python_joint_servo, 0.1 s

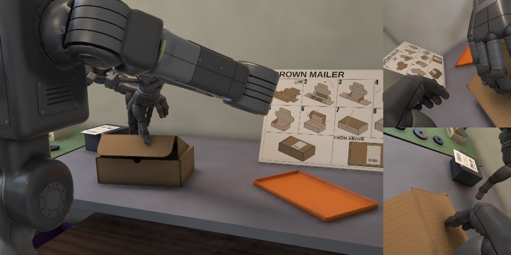R joints 64 32 -75 112 55 -66 24, 411 -4 128, -2 -3 -100, 58 81 -3, 96, tips 17 -12 123, 22 96 127, 4 106 125, -13 107 122, -28 104 102. L joints 54 22 -39 65 94 -74 -60, 553 61 144, 0 -35 -94, -14 93 -34, 80, tips 15 1 124, 21 -94 125, 4 -94 125, -13 -95 122, -27 -94 107. Torso joints 336. Base. Camera -586 -718 427, 85 47 -22, 48 -88 -4
right.servo_j([1.117, 0.557, -1.315, 1.962, 0.965, -1.143, 0.412])
right.gripper.move(0.096)
right.move_thumb(0.017, -0.012, 0.123)
right.move_index(0.022, 0.096, 0.127)
right.move_middle(0.004, 0.106, 0.125)
right.move_ring(-0.013, 0.107, 0.122)
right.move_little(-0.028, 0.104, 0.102)
left.servo_j([0.944, 0.375, -0.685, 1.139, 1.639, -1.285, -1.048])
left.gripper.move(0.080)
left.move_thumb(0.015, 0.001, 0.124)
left.move_index(0.021, -0.094, 0.125)
left.move_middle(0.004, -0.094, 0.125)
left.move_ring(-0.013, -0.095, 0.122)
left.move_little(-0.027, -0.094, 0.107)
torso.move(0.336)
base.move(0.000, 0.000, 0.000)

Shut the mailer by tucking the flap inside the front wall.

right.servo_j([1.118, 0.576, -1.302, 2.019, 0.944, -1.164, 0.461])
right.move_thumb(0.018, -0.010, 0.124)
right.move_index(0.020, 0.105, 0.124)
right.move_middle(0.004, 0.107, 0.125)
right.move_little(-0.029, 0.104, 0.103)
left.servo_j([0.943, 0.375, -0.685, 1.140, 1.639, -1.284, -1.048])
left.move_thumb(0.015, 0.000, 0.124)
left.move_little(-0.028, -0.095, 0.107)
